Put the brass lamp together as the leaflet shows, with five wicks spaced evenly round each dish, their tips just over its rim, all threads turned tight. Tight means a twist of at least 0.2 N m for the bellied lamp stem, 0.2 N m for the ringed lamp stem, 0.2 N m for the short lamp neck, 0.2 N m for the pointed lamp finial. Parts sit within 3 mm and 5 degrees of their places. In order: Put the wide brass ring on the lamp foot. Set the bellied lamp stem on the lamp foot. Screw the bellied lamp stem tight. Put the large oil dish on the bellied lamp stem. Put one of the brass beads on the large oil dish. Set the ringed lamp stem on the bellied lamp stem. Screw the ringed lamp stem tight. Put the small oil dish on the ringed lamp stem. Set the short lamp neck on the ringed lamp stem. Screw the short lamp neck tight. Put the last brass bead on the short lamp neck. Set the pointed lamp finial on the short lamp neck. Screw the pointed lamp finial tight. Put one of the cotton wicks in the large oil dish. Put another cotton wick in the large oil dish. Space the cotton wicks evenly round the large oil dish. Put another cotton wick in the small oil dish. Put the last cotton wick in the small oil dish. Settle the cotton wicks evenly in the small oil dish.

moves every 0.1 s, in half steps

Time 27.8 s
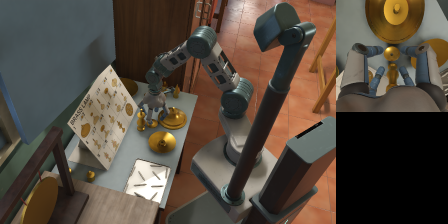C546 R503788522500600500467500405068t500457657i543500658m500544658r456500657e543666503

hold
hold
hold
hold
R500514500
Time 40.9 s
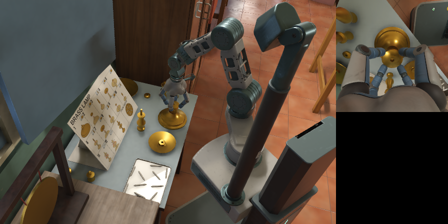C546 R528776532500600500473500404052t500464657i537500657m500534657r467500657e567656504

R505510502i486499495m502487496r512499496
Ri486499495m502487495
Ri486499495m502487495
Ri486499495m502487495
Ri486499495m502487496r512499496
Ri486499496m502488496r512499496
Ri486499496m502488496r512499496
Ri486499495m502487495
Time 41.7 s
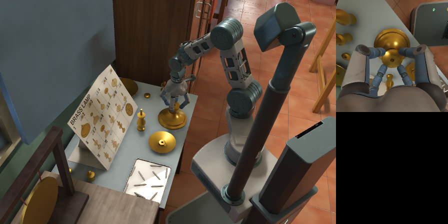C546 R528777533500600500473500404052t500464657i537500657m500534657r467500657e566657505

Ri486499495m502487496r512499496
R497502499i486499495m502487496r512499496
R495504498i486499495m502487496r512499496
R496508500i486499495m502487496r512499496
R498508501i486499495m502487496r512499496
R500508500i486499495m502487495r512499495
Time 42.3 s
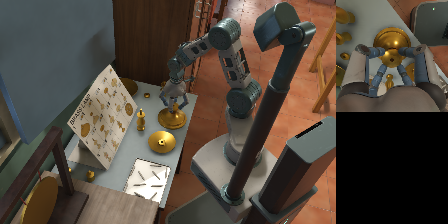C546 R528779533500600500473500404052t500464657i537500657m500534657r467500657e564658506

R500508500i486499495m502487495r512499495
R500510500i486499495m502487496r511499496
R500510500i486499495m502488496r511499496
R500508500i486499495m502488496r511499496
R500508500i486499495m502487495r511499496
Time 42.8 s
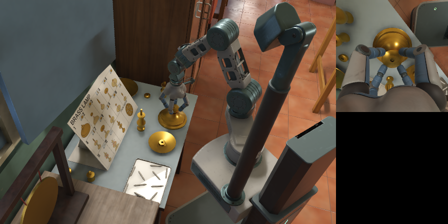C546 R528782532500600500473500404052t500464657i537500657m500534657r468500657e563659507

R500510500i486499495m502487495r511499496
R500510500i486499495m502487495r511499496
R500508500i486499495m502488496r511499496
R500508500i485499495m502488496r511499496
R500508500i485499495m502488496r511499496
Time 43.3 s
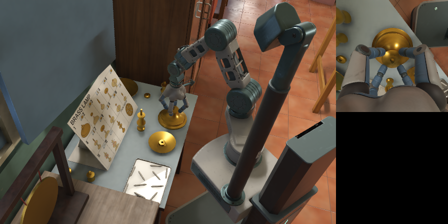C546 R528785533500600500473500404052t500464657i537500657m500534657r468500657e561660508

R500508500i485499495m502488496r511499496
R500498500i486499495m502488495r511499496
Ri486499495m502487495r511499496
Ri486499495m502487496r511499496
Ri486499495m502487496r511499496
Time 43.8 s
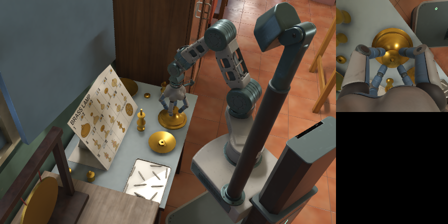C546 R528785533500600500473500404053t500463657i537500657m500535657r467500657e561660508

Ri486499495m502488496r511499496
Ri486499495m502487496r511499496
R500500500t500506498i491499497m502492497r507499497
Rt500501500i498500500m500498500r502500500
Rt500498500i502500500m500502500r499500500
Rt500496500i503500500m500504500r496500500
Rt500496500i504500500m500504500r496500500
hold
Ri501500500m500503500r495500500
hold
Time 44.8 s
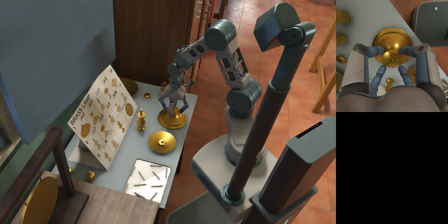C546 R528785533500600500473500404062t500459658i542500658m500540657r462500657e561660508

R499494498500498500500
R494476496
R481458489500494500500r499500500
R456448479500486500500
R434446470500480500500
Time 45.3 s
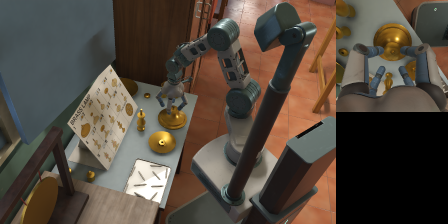C546 R523777530500600500478500402063t500459658i542500658m500541657r459500657e563657504

R422446465499478498500
R419448462499476498500
R415454459500476500500
R414464458500476500500
R415476459500472500500
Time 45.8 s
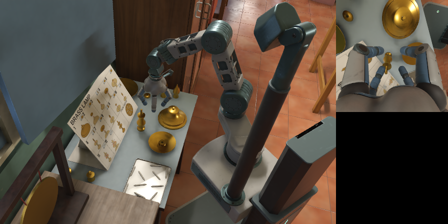C546 R501764520500600500500500400063t500459658i542500658m500541657r459500657e554656497

R422488465500472500500
R446500476498480501500
R469506486498488501500
R488504495
hold
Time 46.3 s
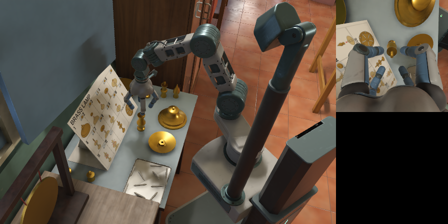C546 R489763514501600500516500401063t500459658i542500658m500541657r459500657e545659495

R502500499501500502500
hold
hold
hold
R501518502t500505500i495500500m500495500r504500500
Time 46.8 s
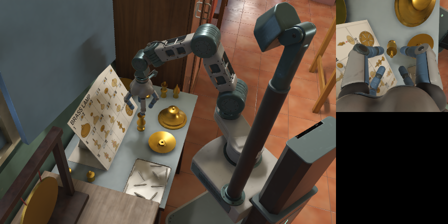C546 R489763514500600500516500401063t500459658i542500658m500541657r459500657e546658494

R499538503
R498552501t500505500i495500500m500495500r504500500
R500554500t500501500i499500500m500499500r501500500
R500550500t500504499i495500499m500495499r505500499
R500546500t500501500i498500500m500498500r503500500
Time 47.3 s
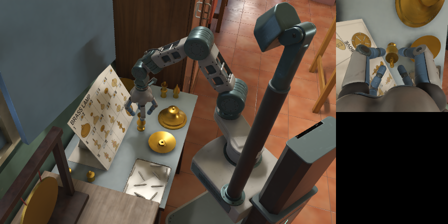C546 R489776514500600500516500401052t500465657i536500657m500536657r463500657e540663497

R500540500t500503499i495500499m500496499r504500499
R500534500t500499501i500500501m500501501r500500501
R500520500
R500506500
Ri501500500
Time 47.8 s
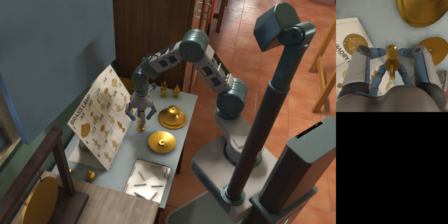C546 R488783514500600500516500401051t500465658i534500658m500535658r465500658e536666498

hold
hold
Rt500513500i487500500m500487500r512500500
hold
Rt500514499i487500499m500486499r513500499
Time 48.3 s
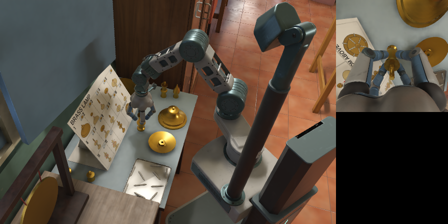C546 R489783514500600500516500401029t500476658i524500658m500524658r475500658e537666498

Rt500507499m500493499r506500499
Rt500503500i494500500m500494500r505500500
Rt500500499i500500499m500499500r504500500
Rt500511495i486500493m500486493r513500494
Rt500520489i473500484m500473484r525500485
R505488502t500518490i474500485m500475485r523500486
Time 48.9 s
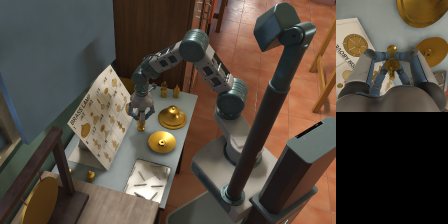C546 R489783514500600500516500401019t500481657i520500657m500519657r481500657e537666498

R512468505500496500500
R529448513500492500500t500520489i472500482m500472482r526500483
R554430523500484500500t500522487i468500479m500468478r530500480
R574428533500478500500t500524486i466500477m500466476r532500478
R583432537500476500500
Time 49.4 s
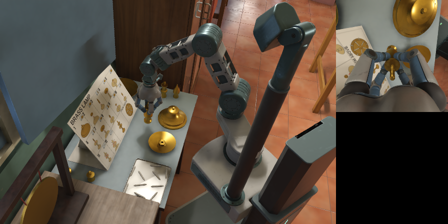C546 R499770519500600500527500404018t500481657i519500657m500518657r482500656e550658498

R586442538500474500500i465500476m500466476r532500477
R589450541500470500500
R590460542499470498500
R586470542499472498500
R568484533499476498500
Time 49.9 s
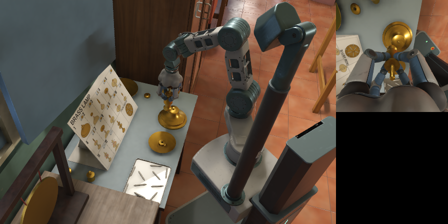C546 R523759530500600500551500414018t500481657i519500657m500518657r482500656e572652498

R542498522500486500500
R518504509500494500500
R505502502
hold
hold
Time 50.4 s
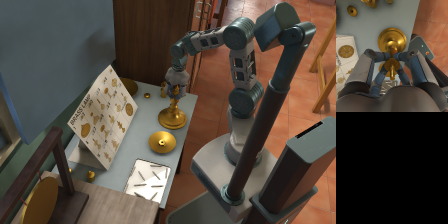C546 R529760532500600500557500418018t500481657i519500657m500518657r482500656e576652499

hold
hold
R500496500
R501502502
R501504502
R502506499
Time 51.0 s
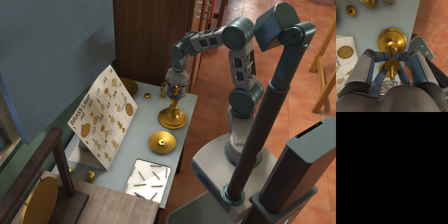C546 R529762533500600500557500418018t500481657i519500657m500518657r482500656e575652499

R500506500
R500506500
R500504500
R501504497m501465475
R500502500
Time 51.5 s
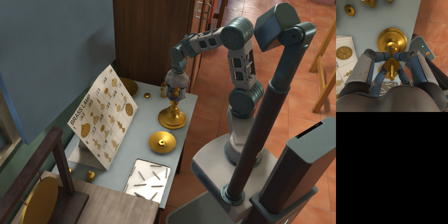C546 R529764532500600500557500417018t500481657i519500657m500518657r482500656e574653500

R500494500m501465475
Rm501465475
Ri465499476m501465475r532499477
Ri465499476m501465475r532499477
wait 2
R501496502500518500500t500521488i468499479m501468478r529499480
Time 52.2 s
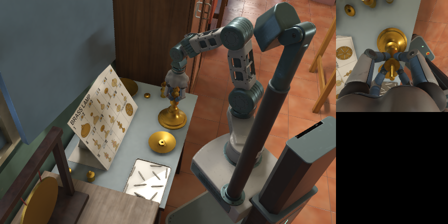C546 R528764532500600500555500417018t500481657i519500657m500518657r482500656e574653500

R501496502500544500500t500519490i471499482m501471481r527499483
R501496502500578500500t500518490i473499483m501472482r525499484
R501496502500606500500t500517491i474499484m501474483r524499485
R501496502500618500500t500516492i475499485m501475484r523499486
R500496500500620500500i476499486m501475485r522499487
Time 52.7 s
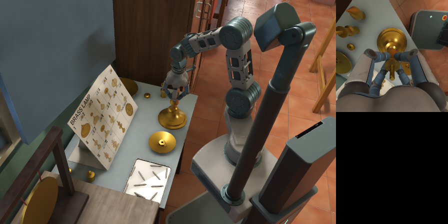C546 R528764533500600500474500403018t500481657i519500657m500518657r482500656e573652500

R502496499500622500500i476499486m501476485r522499487
R502496499500622500500t500515492i476499486m501476485r521499487
R500496500500620500500t500515493i477499487m502476486r521499488
R500496500500620500500i477499487m502476486r521499488
R502496499499620498500i477499487m502477486r521499488
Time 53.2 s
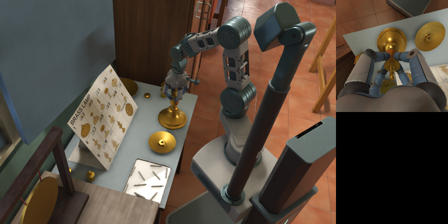C546 R528764533500600500402500482018t500481657i519500657m500518657r482500656e571651498

R502496499499620498500i477499487m502477486r521499488
R502496499500620500500i477499487m502477486r521499488
R502496499500620500500i477499487m502477486r521499488
R500496500500620500500i477499487m502477486r521499488
R500496500500620500500i477499487m502477486r521499488
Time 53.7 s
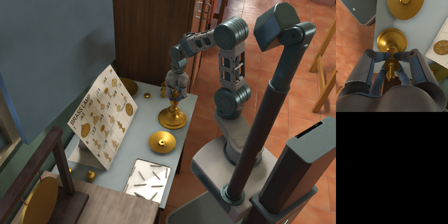C546 R529764533500600500441500581019t500481657i519500657m500518657r482500656e567650496

R500496500500620500500i477499487m502477486r521499488
R500496500500620500500i477499487m502477486r521499488
R500496500502620499500i477499487m502477486r521499488e491498491
R500496500502620499500i477499487m502477487r521499488
R500496500500620500500i477499487m502477487r521499488
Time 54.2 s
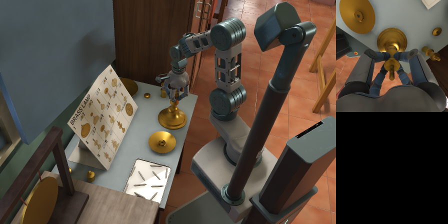C546 R529764533500600500546500589019t500481657i519500657m500518657r481500657e564649493

R500496500500620500500i477499487m502477486r521499488
R500496500502620499500i477499487m502477486r521499488
R500496500502620499500i477499487m502477486r521499488
R500496500500622500500i477499487m502477486r521499488
R500496500500616500500i477499487m502477486r521499488
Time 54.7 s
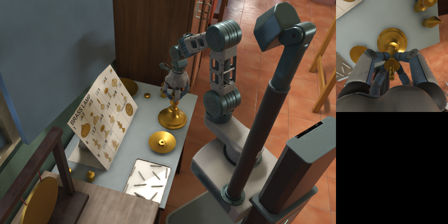C546 R529764532500600499600500497019t500481657i519500657m500518657r481500657e560649490

R500496500502596499500i477499487m502477486r521499488
R500496500502570499500i477499487m502477486r521499488
R500496500500536500500i477499487m502477486r521499488
R501496502500512500500i477498487m502477486r521498488
Ri477498487m502477486r521498488
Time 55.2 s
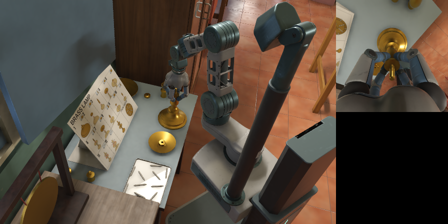C546 R529764532500600500589500455019t500481657i519500657m500518657r481500657e557649488

Ri477498487m502477486r521498488
R500500500t500511495i483499491m502482490r516499491
R500500500500496500500t500504498i494500497m501494497r505500497
R500500500500492500500t500499500i501500500m500501500r499500500
R501500502499472498500t500497500i503500500m500503500r497500500
R501500502499448498500t500497500i503500500
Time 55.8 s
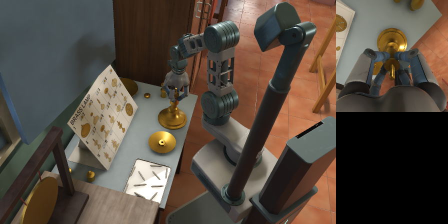C546 R529764533500600500593500463023t500479657i521500657m500521657r479500657e557649488

R500500500500420500500
R500500500498396501500i501500500
R502500499498386501500e523500515
R500502500500384500500m500501500
R502500499500384500500r499500500
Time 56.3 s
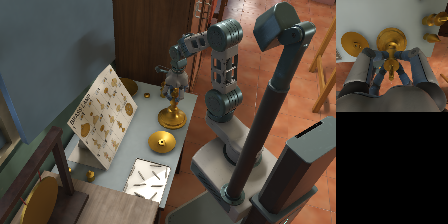C546 R529764533500600500585500552026t500477657i523500657m500522657r478500657e561649491

R499500498500384500500t500499500m500501500
R500500500498384501500i501500500m500501500
R500500500498384501500r499500501
R500500500500384500500
R500500500500384500500
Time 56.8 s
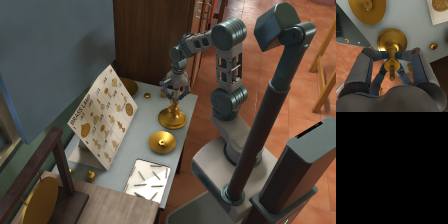C546 R529764532500600500494500600028t500476657i524500657m500523657r476500657e565650494

R501500502500384500500
R501500502500384500500
R500500500500384500500
R500500500500384500500
R500500500500384500500
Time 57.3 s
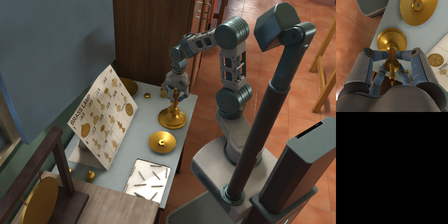C546 R529764533500600500409500541028t500476657i524500657m500523657r476500658e568650497

R500500500500384500500
R500500500500382500500
R500500500500382500500
R500500500500384500500
R500500500500384500500
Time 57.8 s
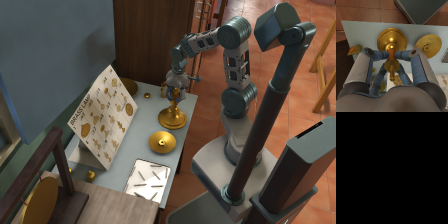C546 R529764533500600500421500438028t500476657i524500657m500523657r476500658e571651499

R500500500500384500500
R502500499502388499500
R500500500502408499500
R500500500500434500500
R500500500500464500500
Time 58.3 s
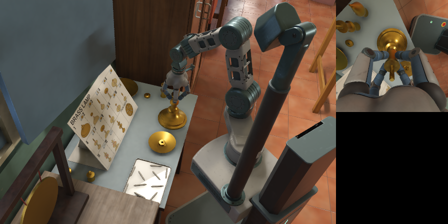C546 R529764533500600500500500400028t500476657i524500657m500523657r476500658e572652500

hold
hold
hold
Rt500505500i496500500m500496500r505500500
R500500500500506500500
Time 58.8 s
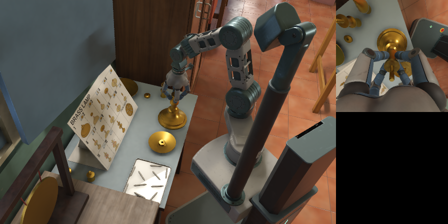C546 R529764533500600501505500400024t500479658i522500657m500522657r478500658e572652500

R500500500500522500500t500505500i496500500m500496500r506500500
R500500500500544500500t500500499i496500500m500501500r500500499
R500500500500576500500t500504498i495500498m500495498r506500497
R500500500500602500500t500510495i487500493m500485493r515500492
R500500500500616500500t500515493i479500488m500477488r524500487
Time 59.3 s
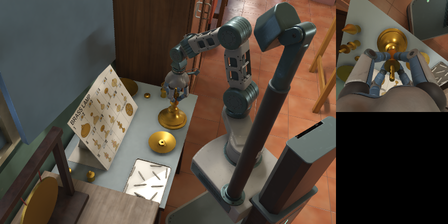C546 R529764533500600500444500417020t500481657i519500657m500520657r480500657e571652499

R500500500500618500500t500515492i478500487m500476486r525500486
R500498500500618500500m500477487
R500498500500618500500t500514493e498498496
R500498500500620500500
R500498500501618502500
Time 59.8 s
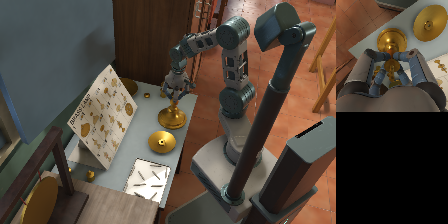C546 R529765533500600500401500513019t500482656i519500657m500520657r481500657e570651498

R498498501500618500500
R498498501500618500500
R500498500500618500500
R500498500501618502500
R501498502501620502500
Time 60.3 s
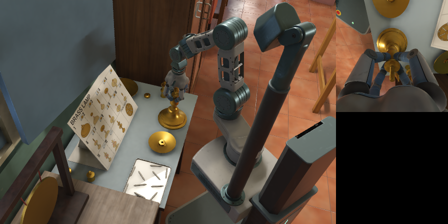C546 R529765532500600500467500594019t500482656i519500657m500520657r481500657e566650495

R501498502500620500500
R501498502500618500500
R501498502500618500500
R501498502500618500500
R501498502500618500500
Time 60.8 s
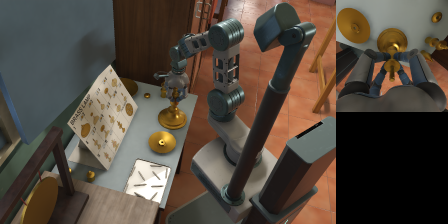C546 R528765532500600499569500572019t500482656i519500657m500520657r481500657e562650493

R501498502502618499500
R501498502502618499500
R502498499502620499500e490498489
R502498499500616500500
R502498499500594500500
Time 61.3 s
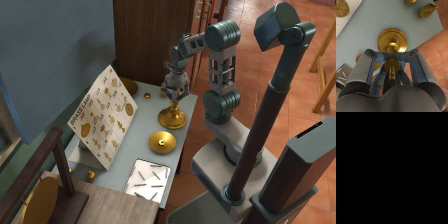C546 R528765533500600500596500474019t500482656i519500657m500520657r481500657e559650490

R502498499502568499500
R502498499502536499500
hold
hold
R502498499500498500500t500510495i483501491m500482490r518501491
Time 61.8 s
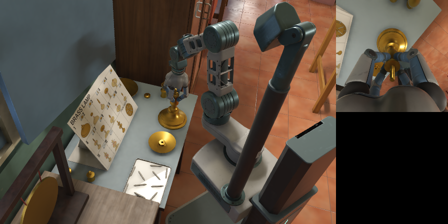C546 R528765533500600500588500452019t500482656i519500657m500520657r481500657e557650489

R502498499500492500500t500504498i494500497m500494497r506500497
R502498499500472500500t500499500i501500500m500501500r499500500
R502498499500446500500t500497500i503500500m500503500r497500500
R502498499500416500500t500497500i503500500m500503500r497500500
R500500500500392500500
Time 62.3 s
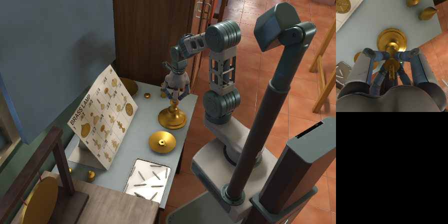C546 R529764533500600501600500499026t500478657i522500657m500523657r477500657e559649489

R500500500500382500500m500501500
R500500500500382500500r499500500
R500500500500382500500t500499500i501500500m500501500
R498500501499380498500r499500500
R498500501499380498500t500498500i501500500
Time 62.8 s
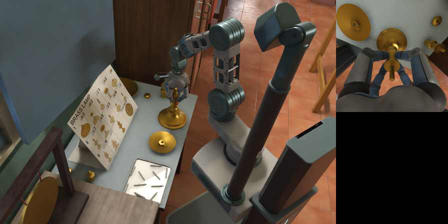C546 R528764533500600500545499589028t500477657i523500657m500524657r476500657e562650493

R500500500500382500500
R502498499498382501500
R502498499498380501500
R501500502500380500500
R501500502500382500500
